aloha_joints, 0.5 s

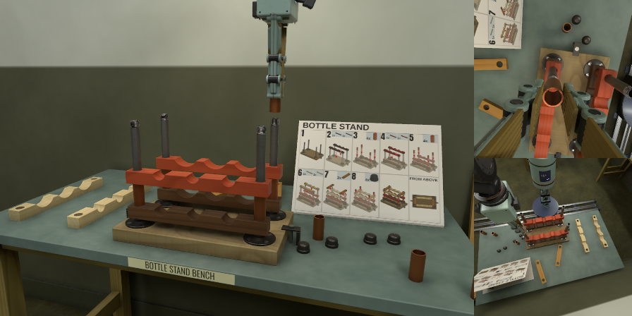R joints 19 40 90 0 51 71, 825 -270 378, 0 0 -100, -100 0 0, 27. Torso joints 238. Base. Camera -90 -447 412, 93 28 -23, 29 -96 0
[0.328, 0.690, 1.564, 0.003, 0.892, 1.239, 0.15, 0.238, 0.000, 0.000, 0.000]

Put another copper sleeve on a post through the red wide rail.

[0.328, 0.708, 1.577, 0.002, 0.860, 1.240, 0.10, 0.238, 0.000, 0.000, 0.000]
